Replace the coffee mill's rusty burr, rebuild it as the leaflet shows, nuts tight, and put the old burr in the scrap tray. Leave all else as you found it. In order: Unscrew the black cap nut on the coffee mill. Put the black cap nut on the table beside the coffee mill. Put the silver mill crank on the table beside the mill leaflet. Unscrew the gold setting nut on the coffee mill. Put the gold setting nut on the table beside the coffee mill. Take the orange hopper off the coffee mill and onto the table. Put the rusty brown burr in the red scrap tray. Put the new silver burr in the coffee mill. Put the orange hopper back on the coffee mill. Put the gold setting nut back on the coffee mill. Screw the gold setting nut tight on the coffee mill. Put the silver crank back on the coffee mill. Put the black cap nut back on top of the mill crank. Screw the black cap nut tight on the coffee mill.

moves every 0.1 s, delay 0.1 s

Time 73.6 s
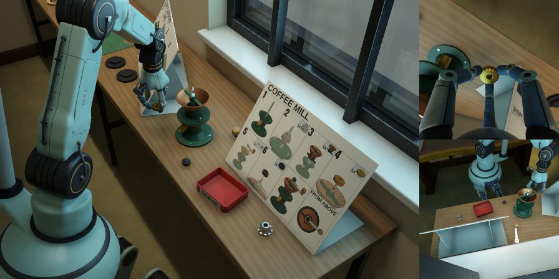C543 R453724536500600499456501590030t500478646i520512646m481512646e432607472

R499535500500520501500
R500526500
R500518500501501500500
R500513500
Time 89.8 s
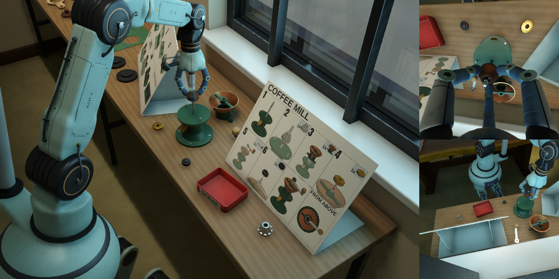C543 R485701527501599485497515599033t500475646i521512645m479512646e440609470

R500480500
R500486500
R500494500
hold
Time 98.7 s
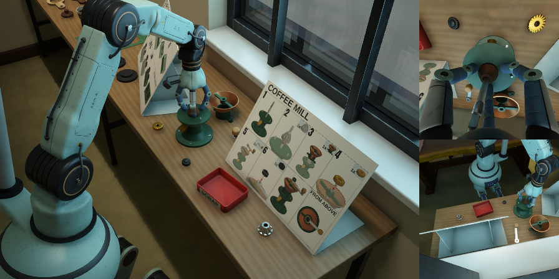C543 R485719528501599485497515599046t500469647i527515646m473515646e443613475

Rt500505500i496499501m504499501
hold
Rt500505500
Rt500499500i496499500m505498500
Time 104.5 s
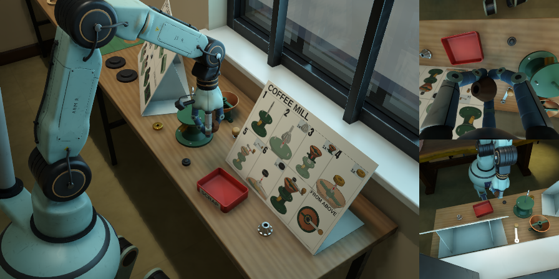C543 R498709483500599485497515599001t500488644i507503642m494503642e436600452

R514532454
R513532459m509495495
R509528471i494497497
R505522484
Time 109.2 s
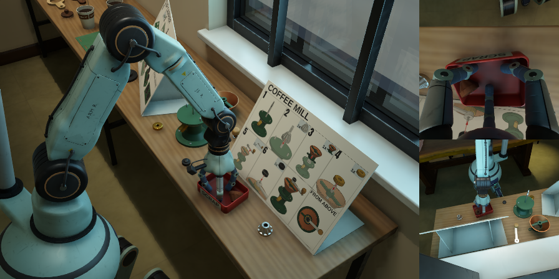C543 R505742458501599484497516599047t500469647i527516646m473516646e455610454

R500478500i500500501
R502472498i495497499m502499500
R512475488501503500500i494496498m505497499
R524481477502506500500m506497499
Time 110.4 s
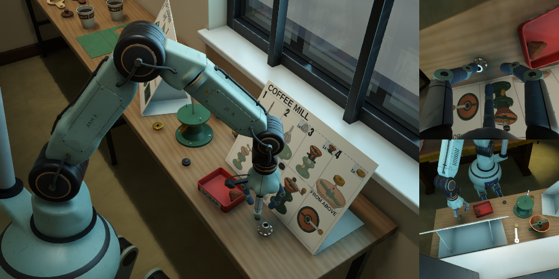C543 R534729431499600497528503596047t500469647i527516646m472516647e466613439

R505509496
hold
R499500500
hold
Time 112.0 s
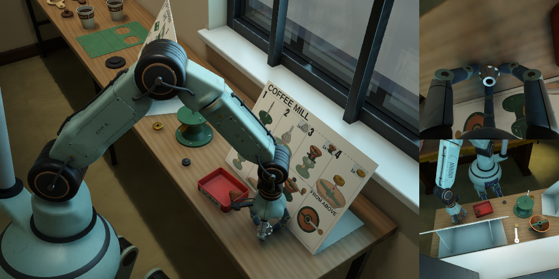C543 R536743426500600500535500594045t500470647i526515646m473515647e475621436

Rt500505500i496498500m505498500
hold
R500501500500500500500t500505500i496498500m505497500
Rt500505500i496498500m505497500
Rt500500499i501500500m505497500
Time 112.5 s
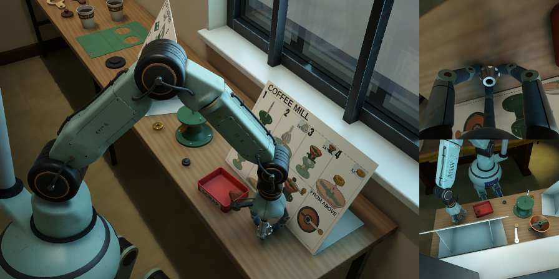C543 R536743426500600500535500594037t500474647i523513647m477513647e474621436

Rt500504498i496497498m505497498
Rt500511496i487492494m513492494
Rt500518493i478488489m521488488
Rt500519492i477487488m523487487
R500501500
R500503500
R500507500
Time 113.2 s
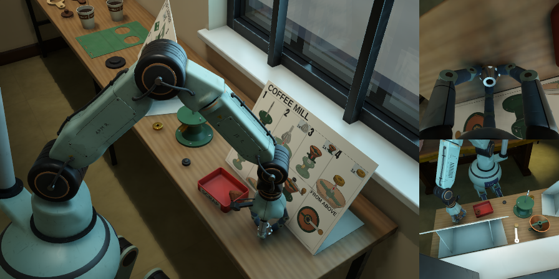C543 R536743426500600500535500594033t500476646i522513646m479512646e475621436

Rm522487488
R500504500
R500501500
R500499500
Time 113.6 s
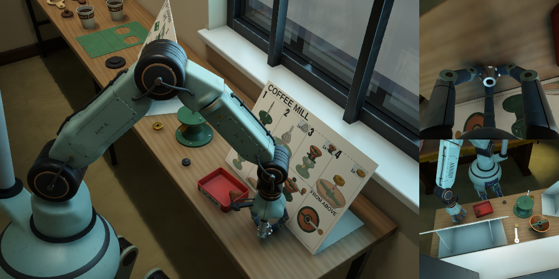C543 R536743426500600500535500594032t500477646i522513646m479512646e475621436

R500494500
R500488500
R500488500
R500493500
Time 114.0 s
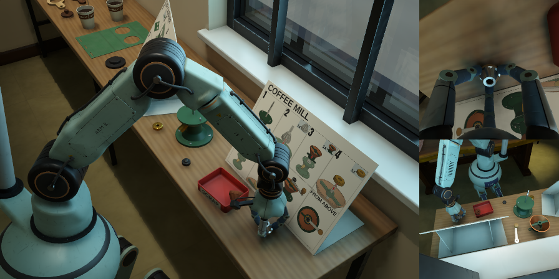C543 R536741426500600500535500594032t500476646i522513646m479512646e473620436

hold
hold
R500489500
R499477502
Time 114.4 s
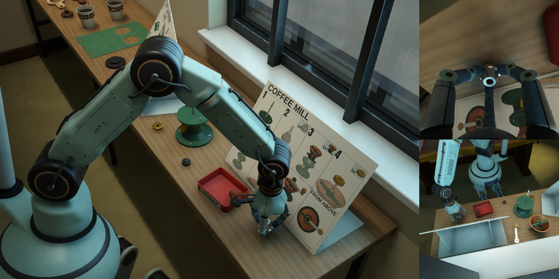C543 R536739426500600500535500594032t500476646i522513646m479512646e473619436

R492470514
R486468529
R480468540
R477470546
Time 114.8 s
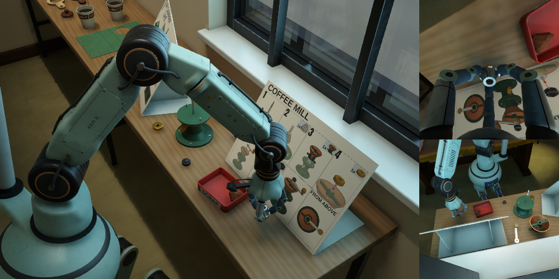C543 R533728433500600500535500594032t500476646i522513646m479512646e464612439

R475472549
R475474549
R475475550
R474475551
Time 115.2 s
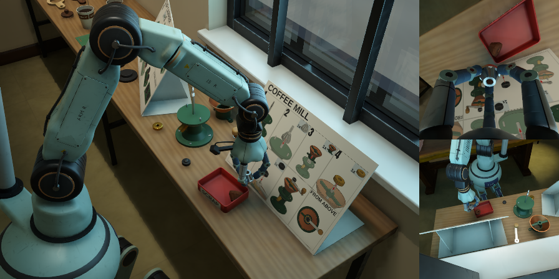C543 R522715453501600499535500594032t500476646i522513646m479512646e450605446

R474476550
R474476552
R474477552
R474478552
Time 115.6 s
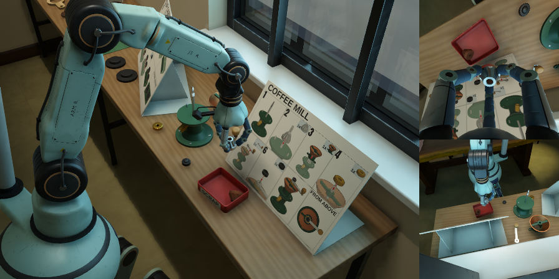C543 R511705475501600499535501594032t500476646i522512646m479512646e439601449

R474479552
R474480552
R474481553
R474483553
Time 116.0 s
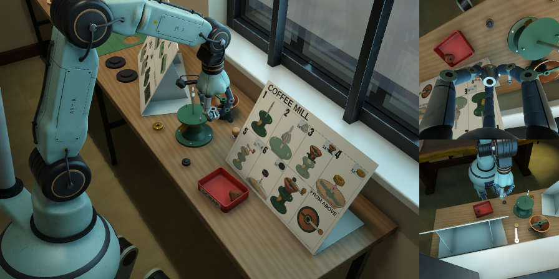C543 R499695498501600499535501594032t500476646i522512646m479512646e434599451

R474485552
R476489548
R481497537
R488503525
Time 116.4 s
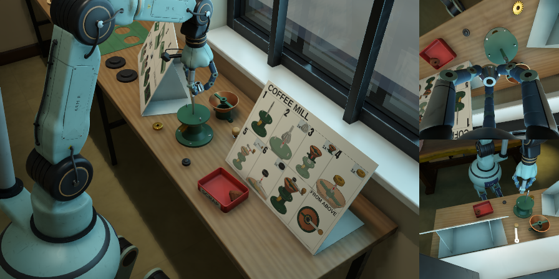C543 R488689520500600499535501594032t500476646i522512646m479512646e434601457

R494503513
hold
R500500500501500500500
R500500499501500500500
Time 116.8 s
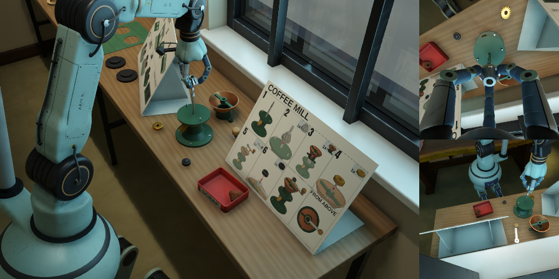C543 R485690527500600499535500594032t500476646i522512646m479512646e435603460

hold
hold
R501503500
R501506500
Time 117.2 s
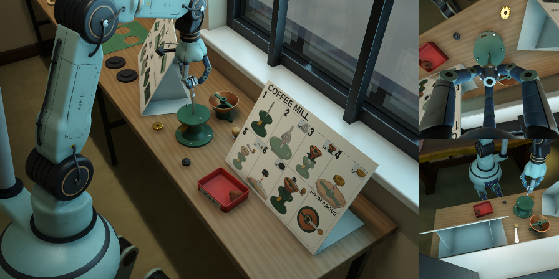C543 R485690526500600500535500594032t500476646i522512646m479512646e434602460

R500509500
R500511500
R500511500
R500511500
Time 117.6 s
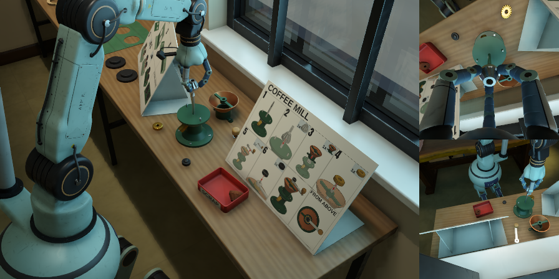C543 R485694527500600500535500594032t500476646i522512646m479512646e435603461

R500512500
R500513500
R500516500
R500522500
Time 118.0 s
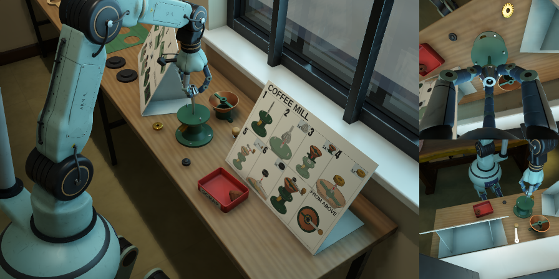C543 R485699527500600500535500594032t500476646i522512646m479512646e436604462

R500528500
R500531500
R500527500
R500521500500500501500
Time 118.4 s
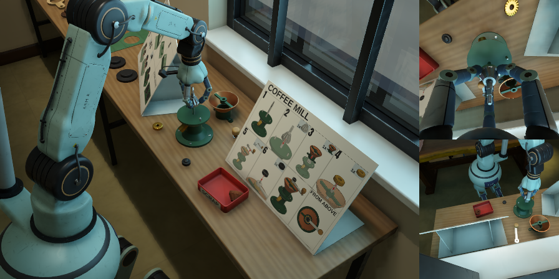C543 R485713527500600500535500594032t500476646i522512646m479512646e440607467

R500513501496500502500
R500509501492500503500
R500507502491500503500
R501506502491500503500
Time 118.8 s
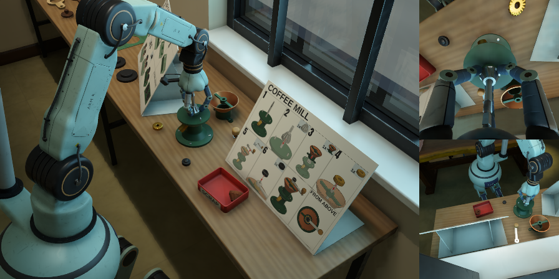C543 R485718527497600494535506593032t500476646i522512646m479512646e443610471

R501504502494500502500i477489488
hold
hold
Rt500513495i482491492m517490492
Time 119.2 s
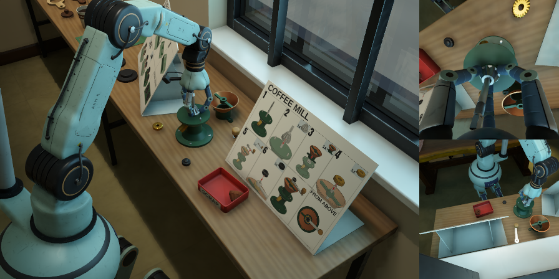C543 R485719527494599486535515593032t500477646i521512646m479512646e445614475

R500503500t500504499i494497498m506497498
Rt500499500i501500500m499501500
Rt500497500i503501500m498502500
Rt500495500i504502500m496502500
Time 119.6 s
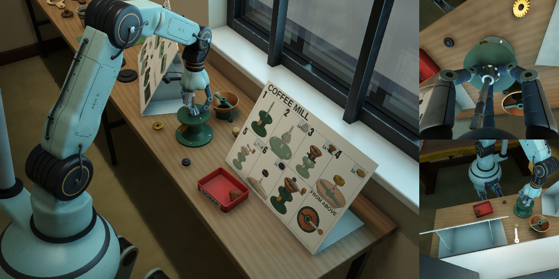C543 R485719527495599486535515593035t500476646i523513646m477513647e445614475

Rt500492500i506504500m494504500
Ri507505500m493504500
Ri508506501m494504500
R500501500
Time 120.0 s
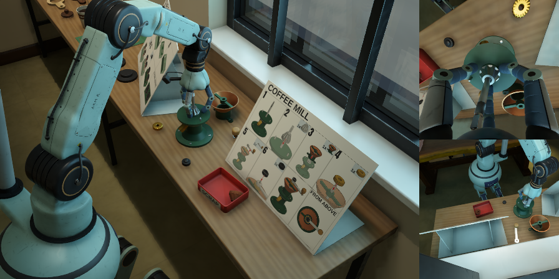C543 R485719527495599486535515593047t500468646i526514645m472516646e445614475

R500492500i507506501m497502500
R500479500i506506501m500500501
R500463500i502503500m502499500
R500452500i497499500
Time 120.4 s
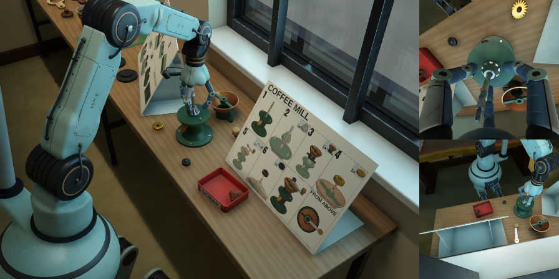C543 R485712527494599486534515593055t500467646i533519647m469518647e444613474

R500450500i496497500m502499500
R502453502t500492500i503501500m494503500
R512470513501500500500t500480500i515508500m483510500
R523488525502500500500t500470500i525514500m474515500
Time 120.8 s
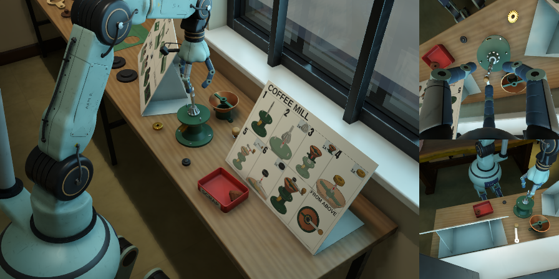C543 R486692528495599486534515593059t500462647i533519647m468518647e440608469

R531508533503500499500t500468500i529516500m471517500
R534523535504499498500
R533533535505499498500
R530538532505499498500
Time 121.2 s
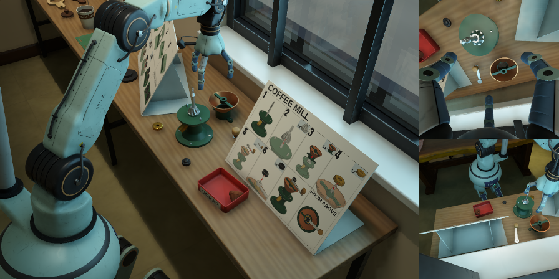C543 R499696542496600491534510594128t500428647i563536647m438536647e448618478

R525541527505499497500
R521543522506499497500
R513536513505499498500
R506527505504500499500
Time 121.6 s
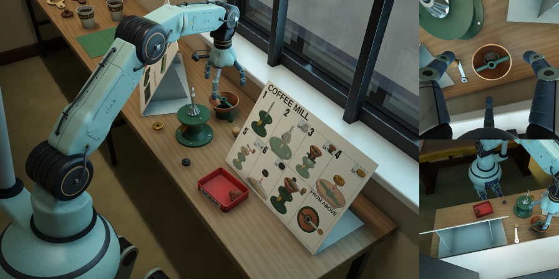C543 R509713553499600498533503594131t500426647i564536647m436537647e457632488

R502515502502500499500
hold
hold
hold
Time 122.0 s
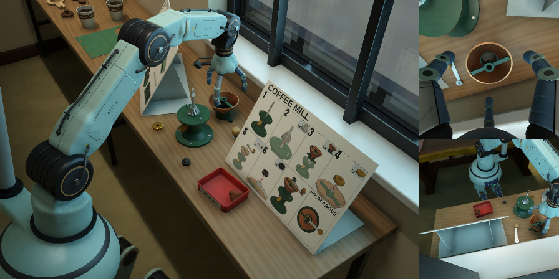C543 R510718554500600500533500595131t500426647i564536647m436537647e458635489

R500509500
R501518500
R501524500
R500526500
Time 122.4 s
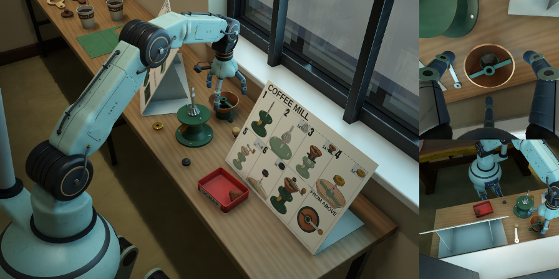C543 R510723554500600500533500595132t500426647i564536647m436537647e459636489

R500523500
R500517500501500499500
R500509500
hold
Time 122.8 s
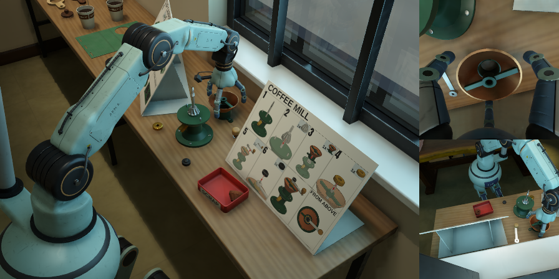C543 R510732554500600501533499595132t500426647i564536647m436537647e460639491

hold
Rt500506500i496498500m504498500
hold
Ri496498500
Rt500502500i496498500m503498500
Ri496498500m503498500
Rt500501500i496498500m503498500
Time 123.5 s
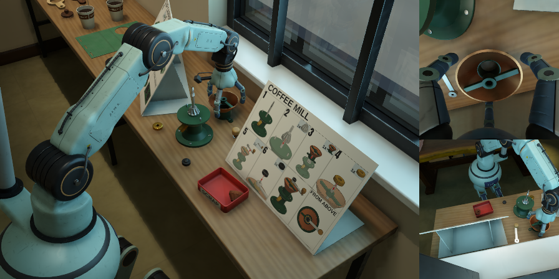C543 R510732554500600501533499595119t500433647i559533647m441534647e460639491

Rt500502500i496498500m503498500
Rt500503500i496498500m504498500
Rt500503500i496498500
Rt500503500i496498500m504498500
Rt500503500i496498500m504498500
Rt500503500i496498500m504498500
Rt500498500i496498500m504498500
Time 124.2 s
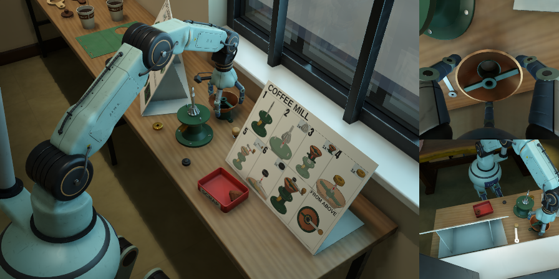C543 R510732554500600501533499595105t500437647i551529647m448530647e460639491

Ri496498500m504498500
Ri496498500m504498500
Ri496497500m504497500
Ri496497500m504497500
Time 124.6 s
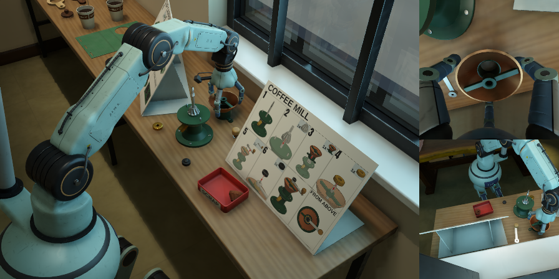C543 R510732554500600501533499595100t500436647i547527647m452528647e460639491

Ri496497500m500499500
Rt500507500i497498500m503498500
Rt500511500i493496499m507496499
Rt500511500i491495499m509495499
Rt500507500
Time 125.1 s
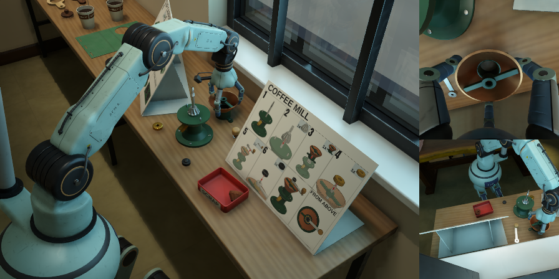C543 R510733554500600501533499595092t500441647i544525646m455526646e460639491

Rm508496500
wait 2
R500493500
R500485500
R500478500
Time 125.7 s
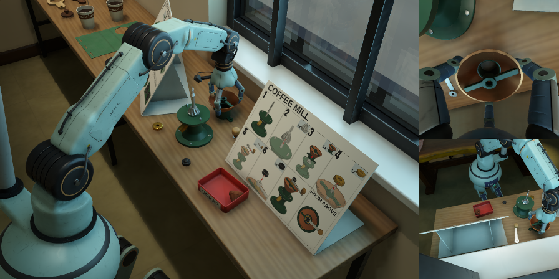C543 R510731554500600501533499595089t500442646i543525646m456526646e460639490

R500471499
R499460498
R497451497500501500500
R493444492
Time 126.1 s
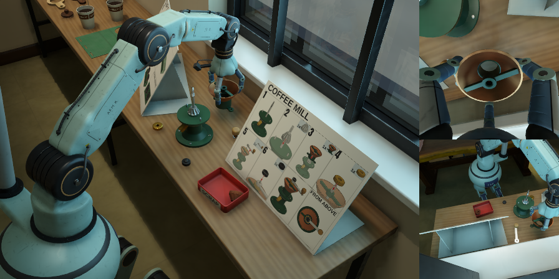C543 R510717554501600501533499594089t500442646i543525646m456526646e458634488

R488442487500502501500
R483443481499502501500
R479447477499502500500
R473451472499502500500
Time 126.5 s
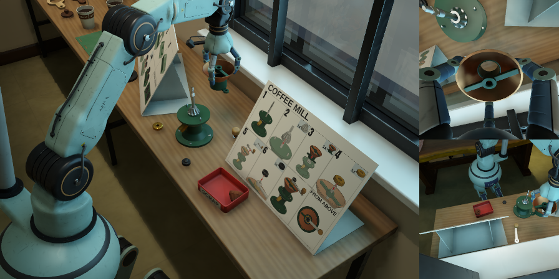C543 R504693547500600501535499594089t500442646i543525646m456526646e452622481

R469456467499502501500
R467466464500502501500
R468477464500502500500i492497500
R475493472499502501500
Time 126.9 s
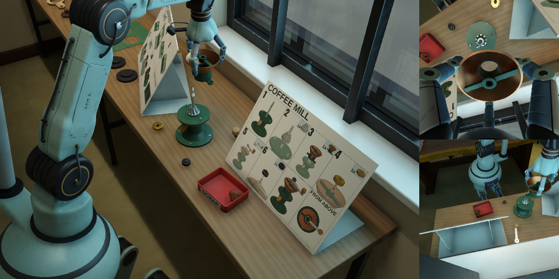C543 R491677533500600501538499592089t500442646i543525646m456526646e440607466

R485506484
R493508493
hold
hold
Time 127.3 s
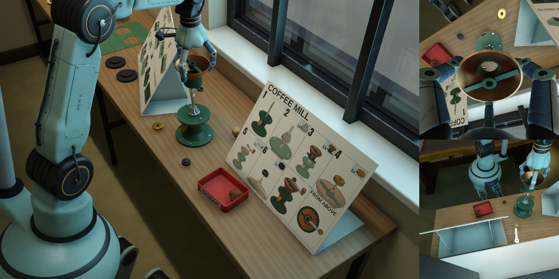C543 R485678526500600500539500592089t500443647i543525646m456526646e433601458

hold
R500501501500501499500
R499504501500502499500
R498509501
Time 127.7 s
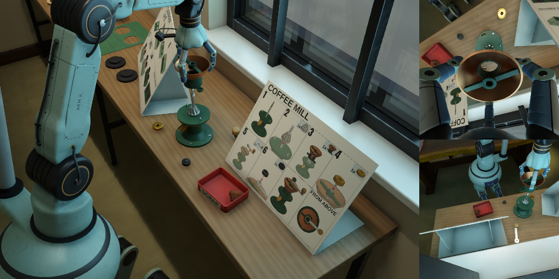C543 R485679527500600500540500592089t500443647i543525646m456526646e433601458

R499516500
R500525500
R500531500
R500534500
